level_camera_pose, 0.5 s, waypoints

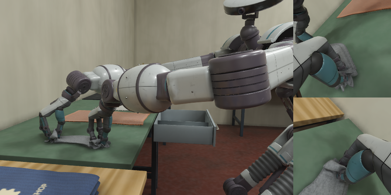R -398 326 1005, 1 100 1, -98 1 -22, 4, tips 21 42 154, 30 67 156, 5 66 156. L -185 326 943, -5 100 5, 73 7 -68, 2, tips 21 -41 154, 30 -62 155, 6 -65 155. Base. Camera 1149, 0 16 99, 100 -1 0
R401582501501600501402501478004t500500500i500500500m500500500 L454581486495600505573507432002t500500500i500500500m500500500 B500500500

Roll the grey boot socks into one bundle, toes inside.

R401575501501600501402502478000t504538485i498473489m501488493 L454575486495600505573507432000t504463485i498523489m501511494
